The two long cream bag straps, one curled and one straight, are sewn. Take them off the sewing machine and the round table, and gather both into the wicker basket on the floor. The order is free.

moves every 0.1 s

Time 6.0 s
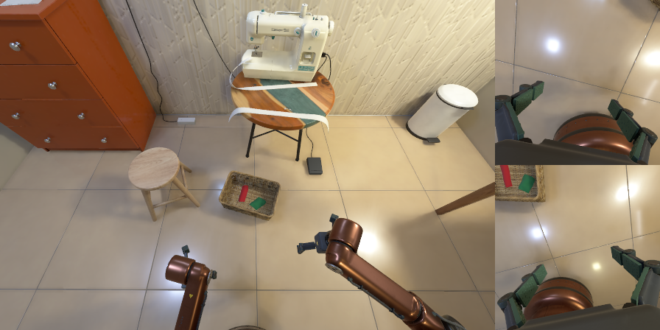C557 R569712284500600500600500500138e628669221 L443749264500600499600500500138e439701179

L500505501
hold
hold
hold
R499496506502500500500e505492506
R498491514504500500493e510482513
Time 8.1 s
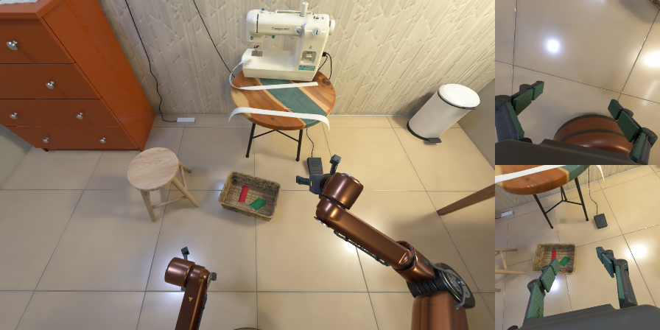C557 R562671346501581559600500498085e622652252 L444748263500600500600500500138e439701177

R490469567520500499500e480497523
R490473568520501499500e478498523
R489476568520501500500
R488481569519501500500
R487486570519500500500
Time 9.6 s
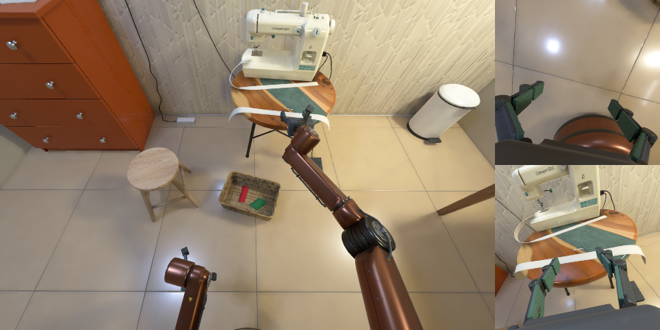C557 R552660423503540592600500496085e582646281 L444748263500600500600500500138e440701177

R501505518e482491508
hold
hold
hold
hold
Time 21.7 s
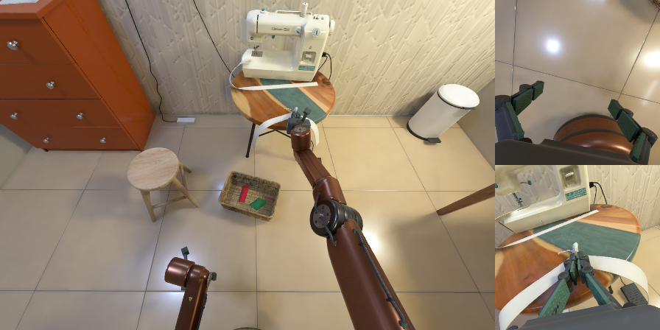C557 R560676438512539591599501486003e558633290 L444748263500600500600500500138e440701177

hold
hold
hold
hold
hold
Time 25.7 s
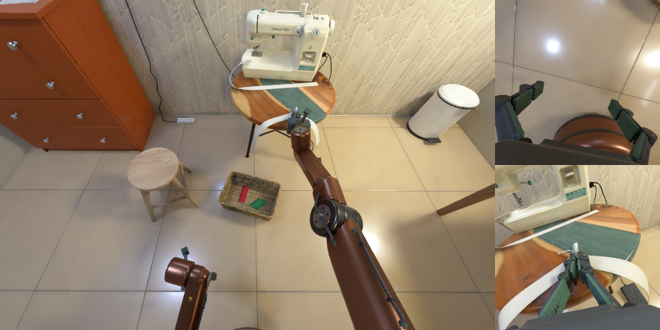C557 R560676438512539591599501486003e558633290 L444748263500600500600500500138e440701177

hold
hold
hold
hold
hold
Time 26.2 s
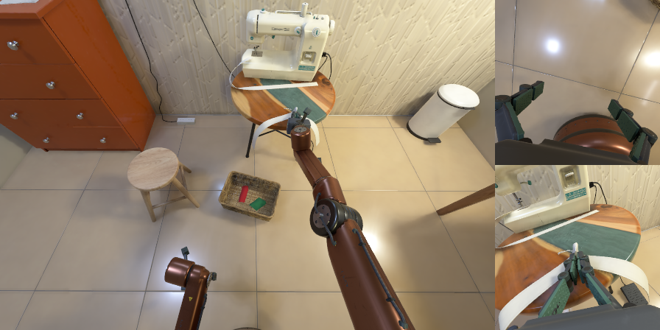C557 R560676438512539591599501486003e558633290 L444748263500600500600500500138e440701177

hold
hold
hold
hold
hold
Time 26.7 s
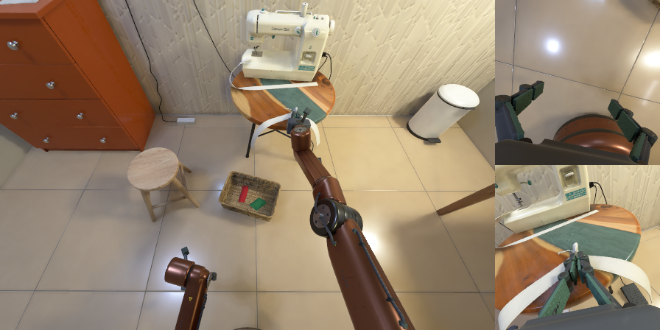C557 R560676438512539591599501486003e558633290 L444748263500600500600500500138e440701177

hold
hold
hold
hold
hold
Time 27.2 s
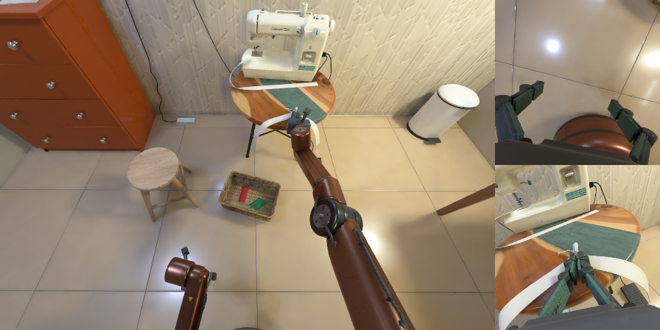C557 R560676438512539591599501486003e558633290 L444748263500600500600500500138e440701177

hold
hold
hold
hold
hold
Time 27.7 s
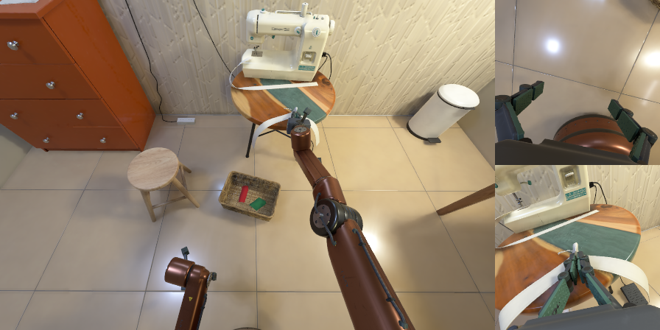C557 R560676438512539591599501486003e558633290 L444748263500600500600500500138e440701177

hold
hold
hold
hold
hold
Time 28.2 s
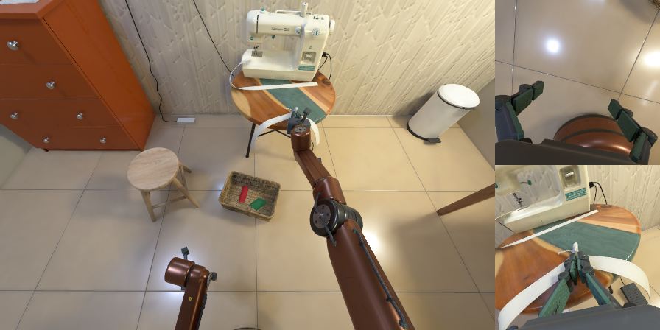C557 R560676438512539591599501486003e558633290 L444748263500600500600500500138e440701177

hold
hold
hold
hold
hold
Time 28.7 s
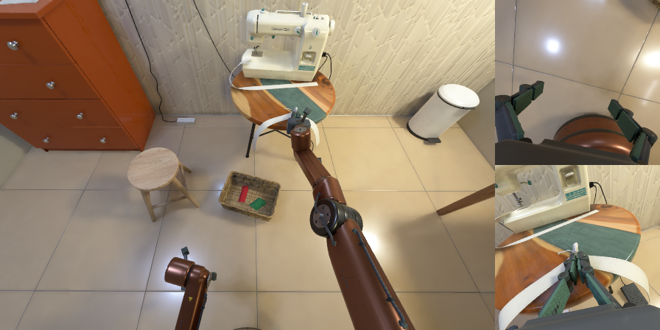C557 R560676438512539591599501486003e558633290 L444748263500600500600500500138e440701177

hold
hold
hold
hold
hold
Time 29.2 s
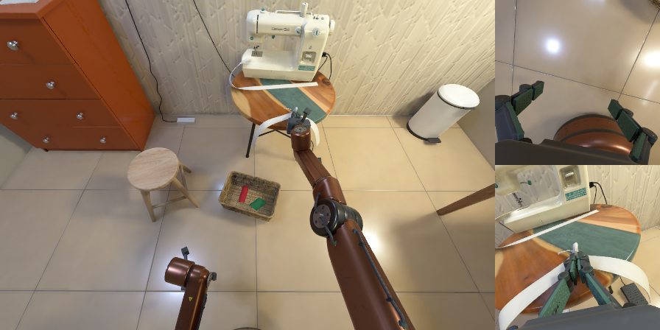C557 R560676438512539591599501486003e558633290 L444748263500600500600500500138e440701177

hold
hold
hold
hold
hold
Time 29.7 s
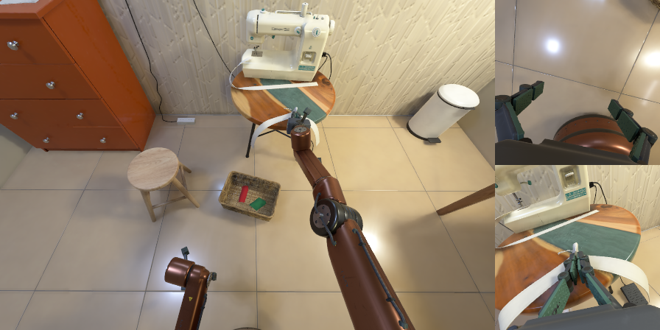C557 R560676438512539591599501486003e558633290 L444748263500600500600500500138e440701177

hold
hold
hold
hold
R503509496497501499500e510493502
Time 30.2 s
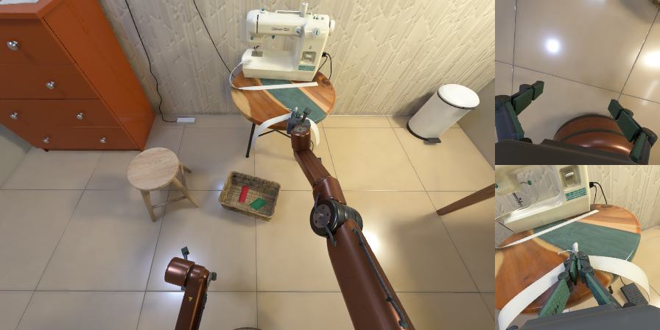C557 R560676438512539591599501486003e558633290 L444748263500600500600500500138e440701177

R501503496498500499500e520487504
R499496497499500500500e527482505
R497492497e528481504
R495486495
R493476488
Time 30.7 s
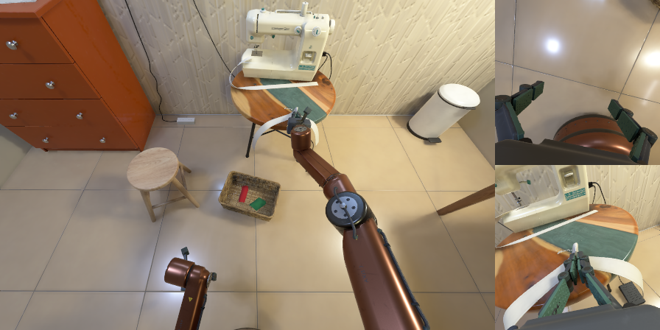C557 R559674436513540591599500486003e567627291 L444748263500600500600500500138e440701177

R491466480
R487459470
R481455461e551444493
R472457455499498500500e543448491
R464465452499496500500e533456491
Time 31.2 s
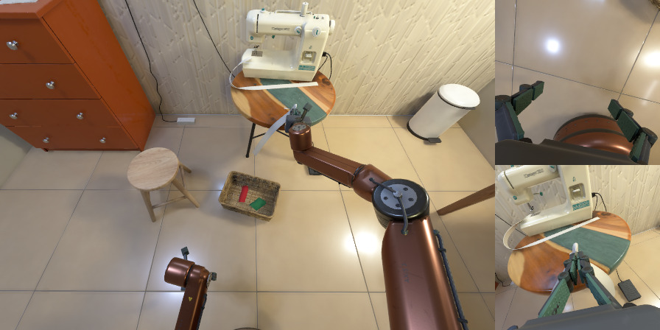C557 R552659423512540591599500487003e586608290 L444748263500600500600500500138e439701177

R455478452498494500500e522468493
R448489453498493500500e512478495
R444500455498493500500e503487498
R441506457497492500500e497493501
R441511459497492500500e492497503
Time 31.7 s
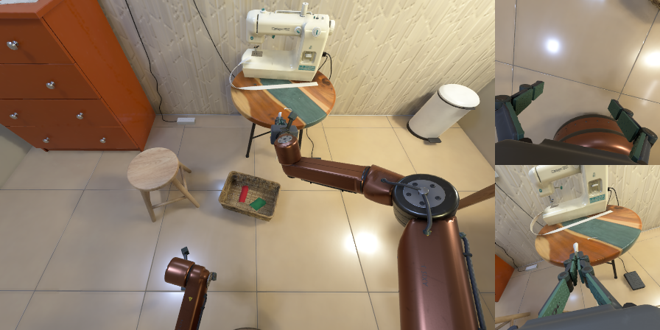C557 R532656405503543590600500496003e591599288 L444748263500600500600500500138e440701177

R440513460497491500500e489500504
R440513460498491500500e486501505
R440513460498491500500e484502505
R440514461497491500500e481504506
R443513462497491500500e480504506
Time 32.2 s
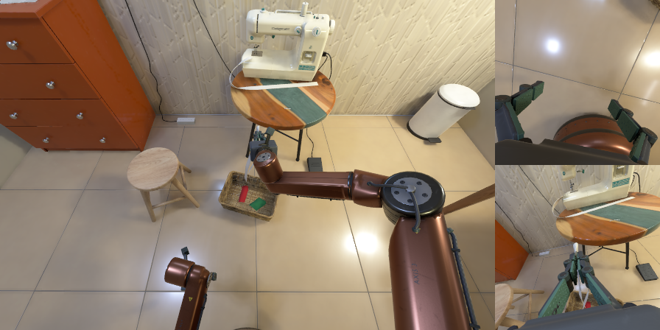C557 R508661389493546589600500508003e586599290 L444748263500600500600500500138e440701177

R447511465497492500500e480504506
R455510470498493500500e482504505
R465508477498495500500
R475505483499496500500
R485503489
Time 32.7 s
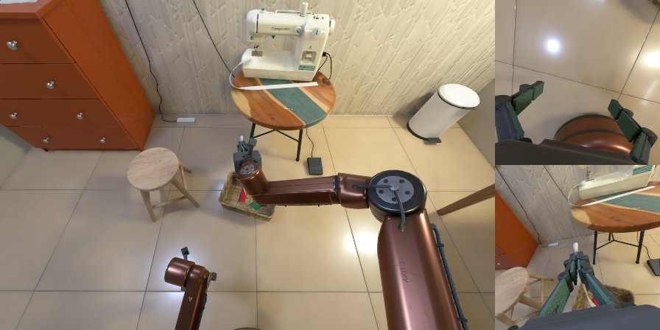C557 R493665379486548587599500516003e579601292 L444748263500600500600500500138e440701177

hold
hold
hold
hold
hold
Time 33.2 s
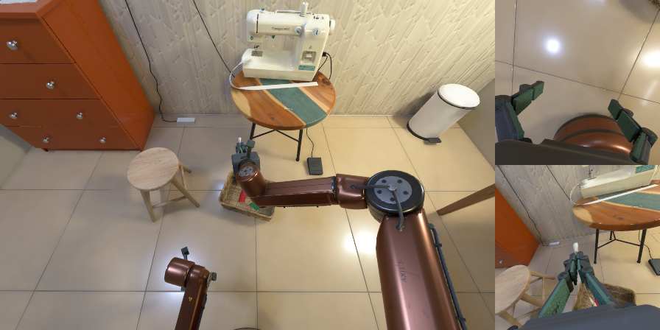C557 R492665378485548586599500517003e579601292 L444748263500600500600500500138e440701177

hold
hold
hold
R500499500
hold
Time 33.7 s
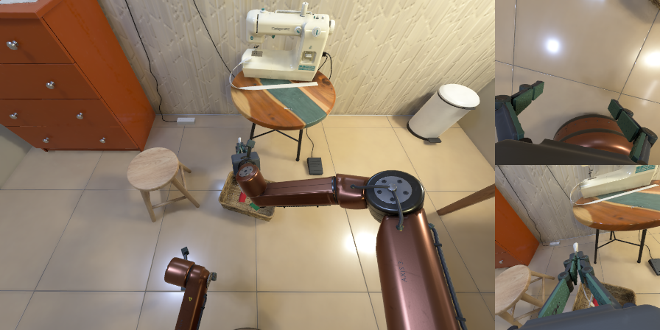C557 R492665378485548586599500517003e579601292 L444748263500600500600500500138e440701177

hold
hold
hold
hold
hold
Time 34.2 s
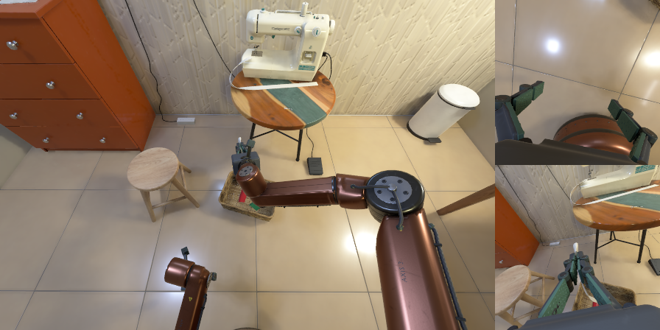C557 R492665378485548586599500517003e579601292 L444748263500600500600500500138e440701177

hold
hold
hold
hold
hold
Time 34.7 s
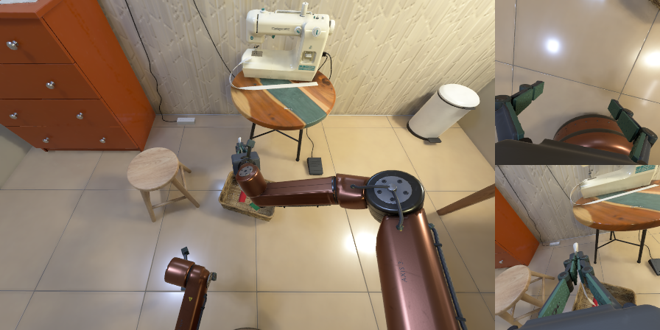C557 R492665378485548586599500517003e579601292 L444748263500600500600500500138e440701177

hold
hold
hold
hold
hold
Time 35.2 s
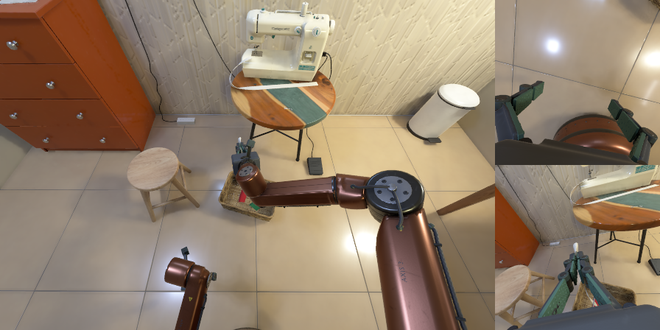C557 R492665378485548586599500517003e579601292 L444748263500600500600500500138e440701177

hold
hold
hold
hold
hold
